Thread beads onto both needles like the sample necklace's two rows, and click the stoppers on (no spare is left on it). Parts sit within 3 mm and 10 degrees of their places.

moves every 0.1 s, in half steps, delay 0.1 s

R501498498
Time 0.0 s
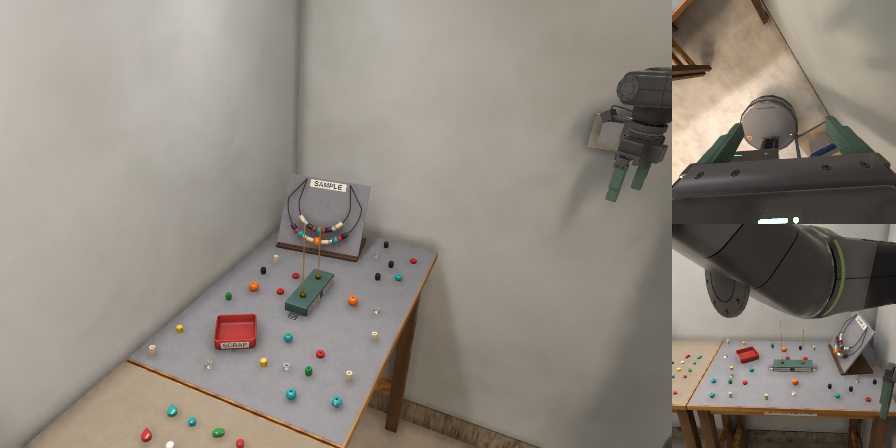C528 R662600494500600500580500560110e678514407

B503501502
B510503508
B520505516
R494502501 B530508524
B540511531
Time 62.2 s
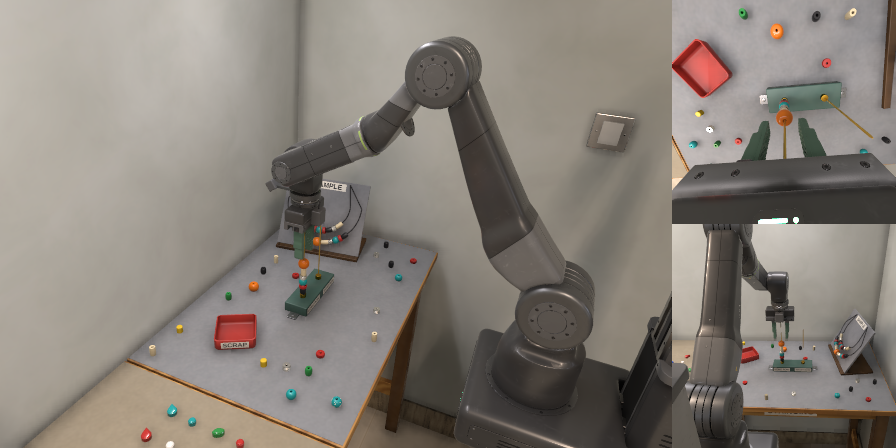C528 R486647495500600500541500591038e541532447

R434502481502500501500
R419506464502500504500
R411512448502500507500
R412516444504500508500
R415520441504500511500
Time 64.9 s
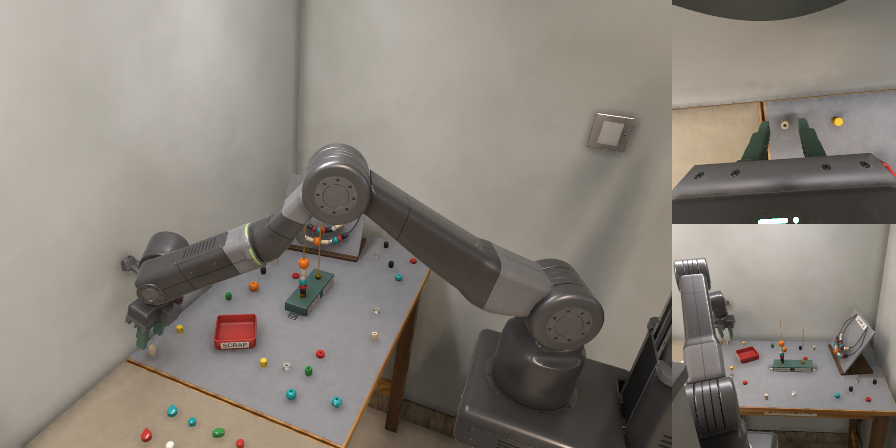C528 R408675447472595512541500591038e501570421

hold
hold
R502512501
R499528502
R499534502
R500530500
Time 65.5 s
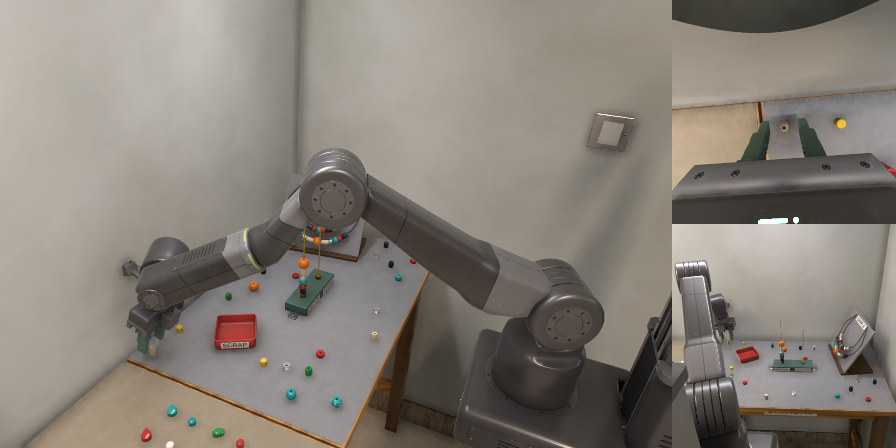C528 R408679448472595512541500591038e500572421

R503522500
R502514501
hold
hold
R503498500
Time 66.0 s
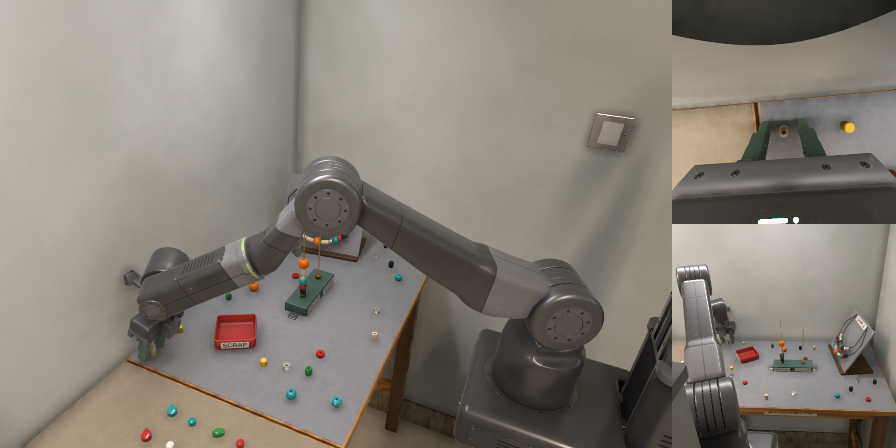C528 R408683448472595512541500591038e498576421

hold
hold
hold
R502498501502500501472
hold
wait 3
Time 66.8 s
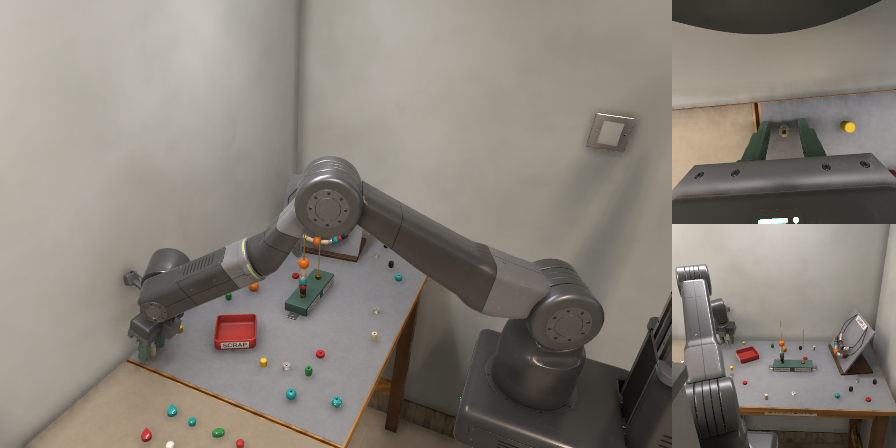C528 R408684448471595513541500591034e498576421

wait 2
R503498500500500500497
R503498500500500500497
R503498500500500500497
R502498501500500500497
R502498501500500500497
R502498501500500500497
R508488503500500500497
R516470509500500500497
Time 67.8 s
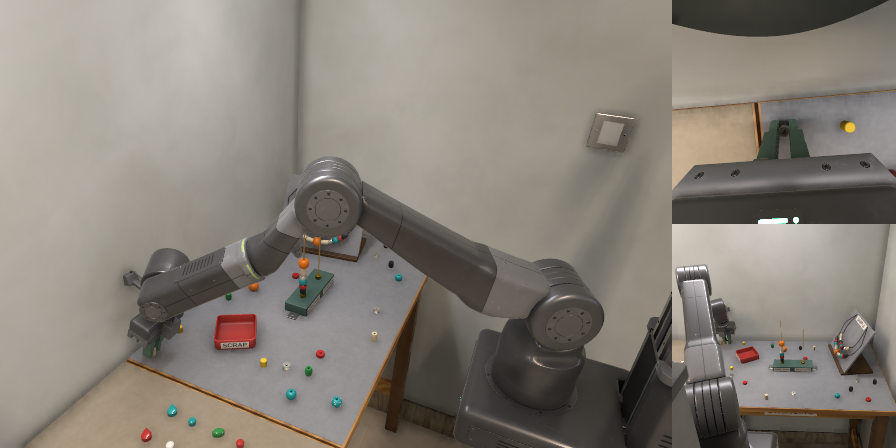C528 R408683448472595513541500591012e498576421

R530448520499500502497
R549434532499500502497
R565428539500500500497
R572428544500500500497
R573430545498500499497
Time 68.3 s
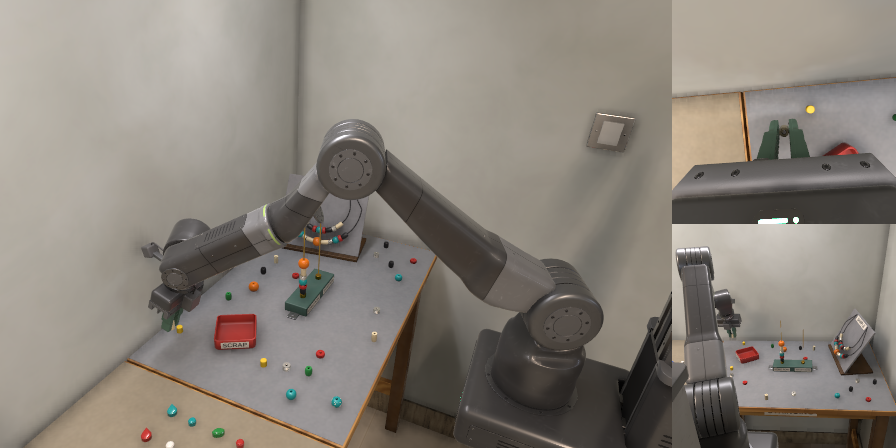C528 R419669455471595513541500591012e506561424

R575432547498500499497
R575432547501500498497
R576434545501500498497
R576434545500500500497
R578434546500500500497
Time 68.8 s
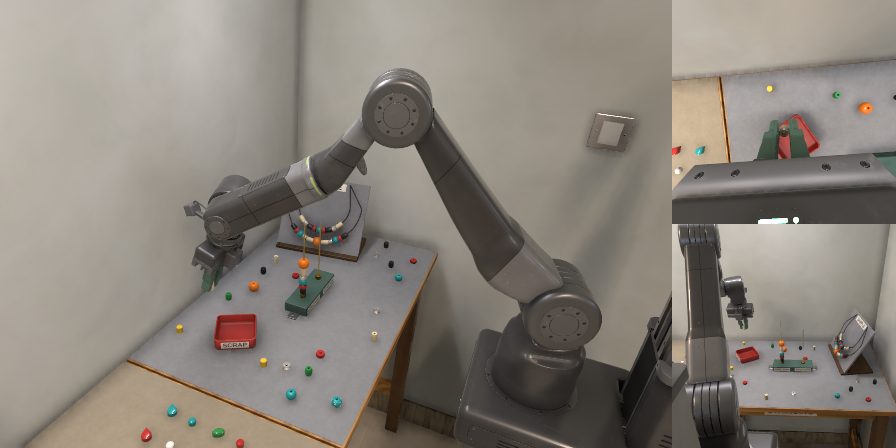C528 R438651467471595512541500591012e522542430

R578434546500500500497
R577436543501500498497
R579438545501500498497
R581440546500500500497
R582444547498500499505
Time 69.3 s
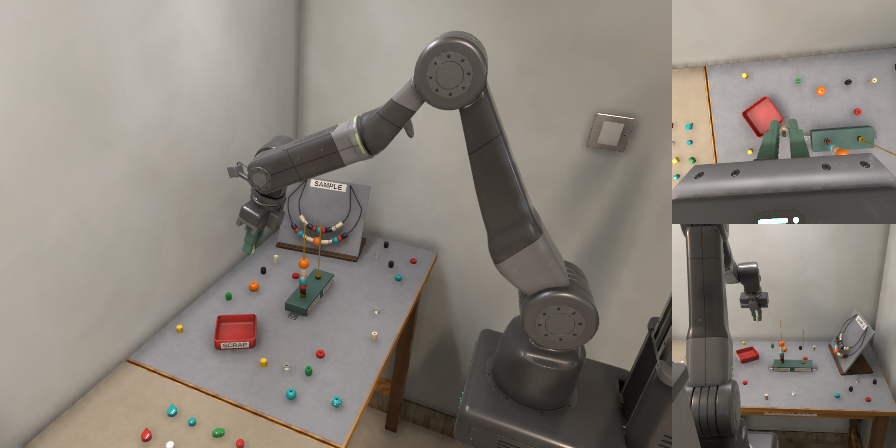C528 R459634479471595513540500591012e541529434

R584448548
R584458548
R581470546
R569484537
R551494526
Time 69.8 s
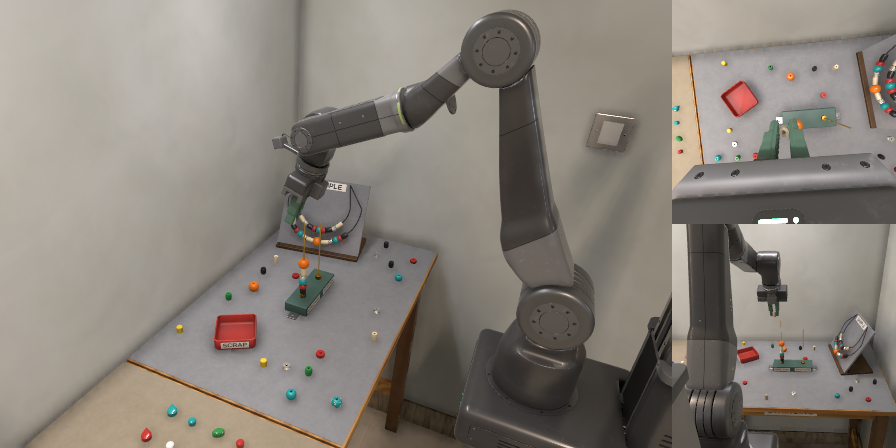C528 R480624492471595512540501591012e558520436

R531500516
hold
hold
hold
hold
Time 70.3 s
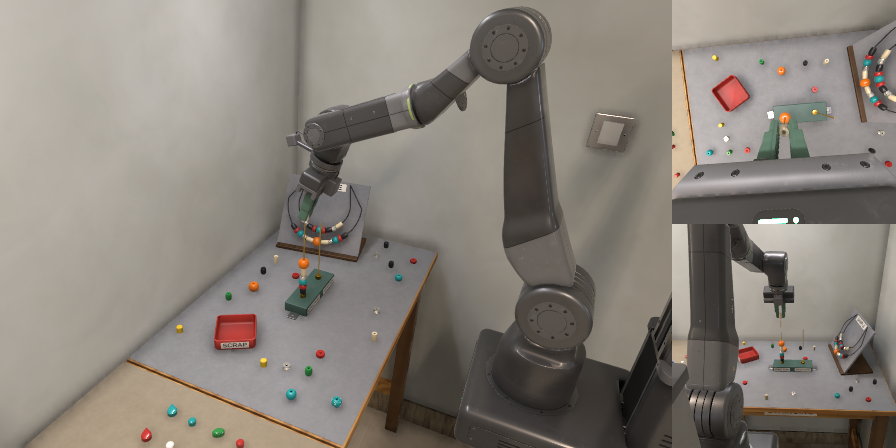C528 R485624495472595512540500591012e562519436

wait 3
R500502497
R500506497
R501510498
R501512498
R501514498
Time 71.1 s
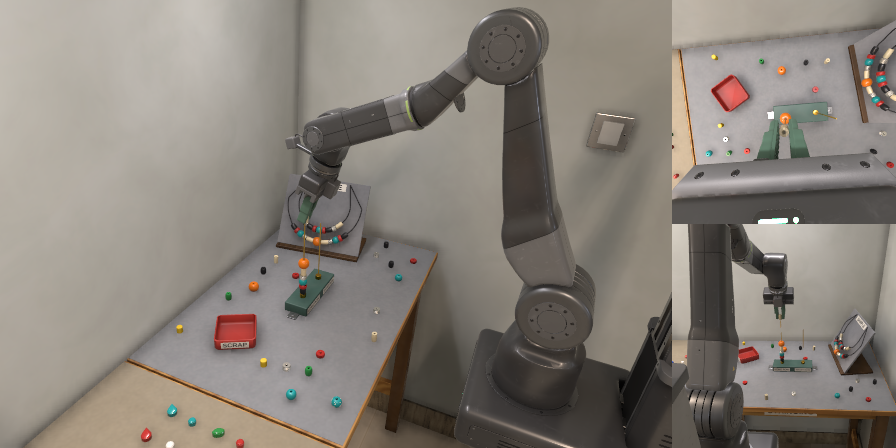C528 R485625495472595512540500591012e561520437

R501520498
R501538498
R502554497
R502562497
R504562498
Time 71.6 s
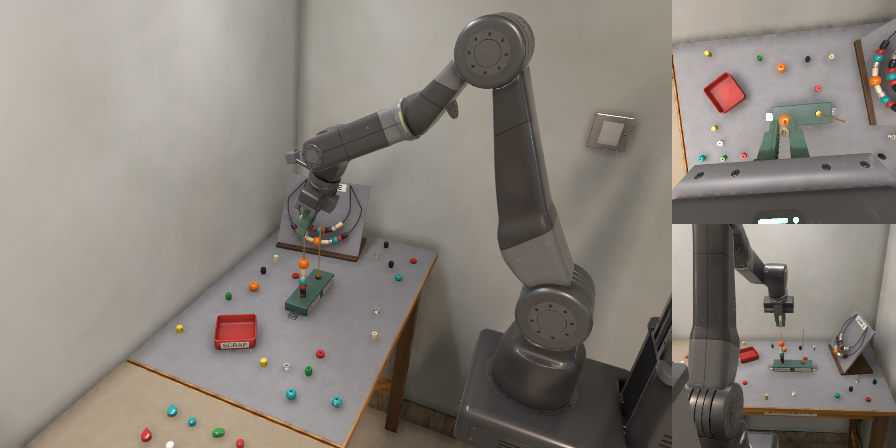C528 R485635495471595512541500591012e557522439

R504554498500500500500
R501544498
R501528498
R501518498
R501510498
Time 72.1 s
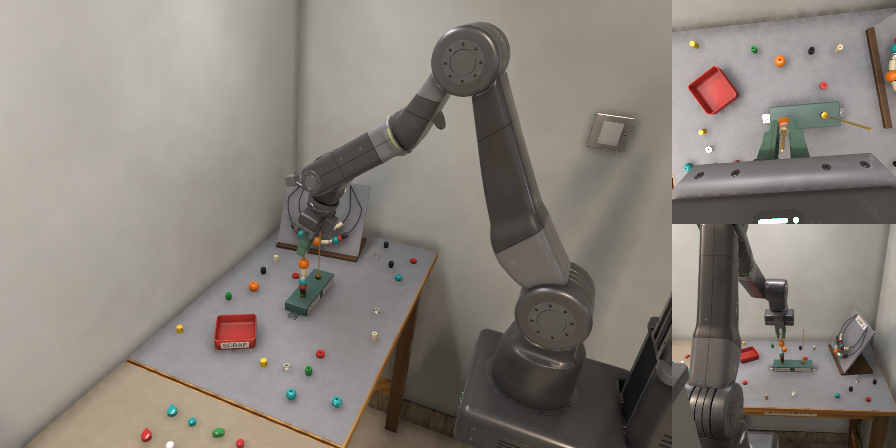C528 R485647495471595512541500591012e550526443

R501506498
hold
hold
R503498500500500500519
hold
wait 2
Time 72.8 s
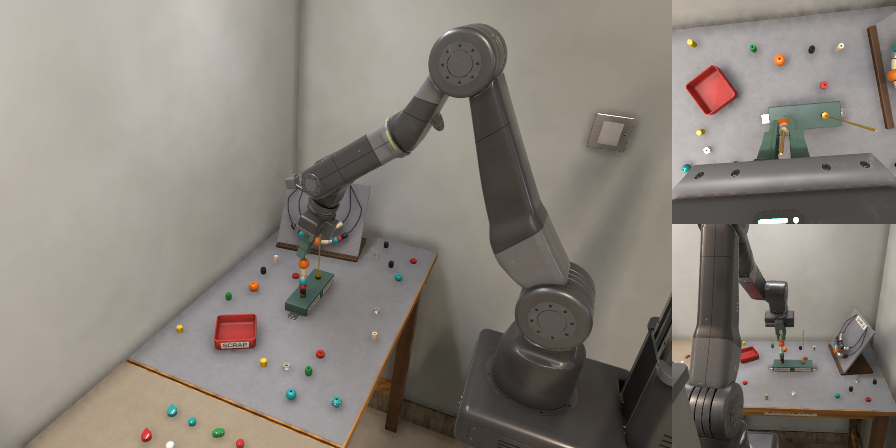C528 R485648495472595512541500591013e549526443

R501500498
hold
hold
hold
R517492488
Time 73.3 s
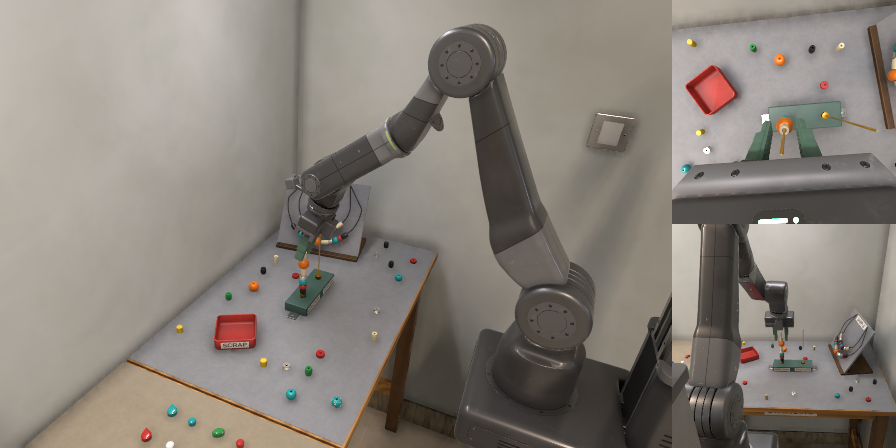C528 R485649495472595512541500591031e549526443

R530490473
R536494452
R531504433
R517518415498500493500
R503528407494500488500
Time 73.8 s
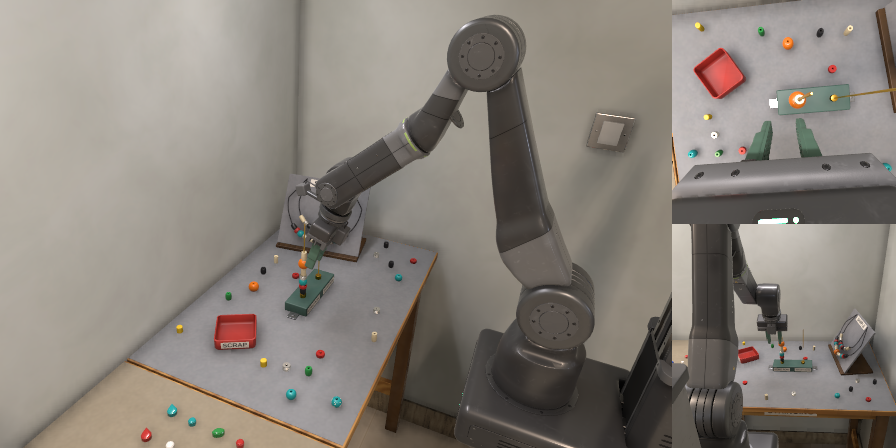C528 R492648484472595512541500591031e554523438

R488536406492500484500
R482542408490500480500
R476546412488500479500
R475546414490500480500
R473548417492500481500
